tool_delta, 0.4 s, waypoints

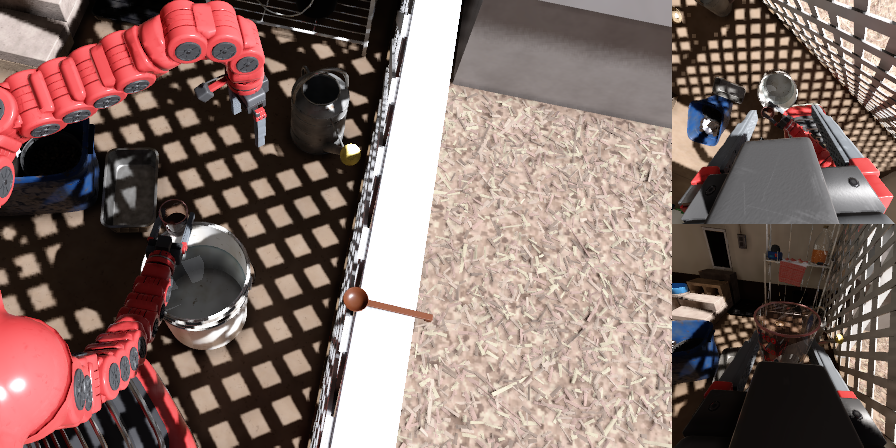R -279 1595 786, 12 24 96, 99 0 -13, 62. L -86 1176 788, 0 100 0, 56 0 -83, 80. Camera 2230, 7 90 44, 100 -8 0

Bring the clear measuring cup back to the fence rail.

R396500525500500500496 L500499606500500500500
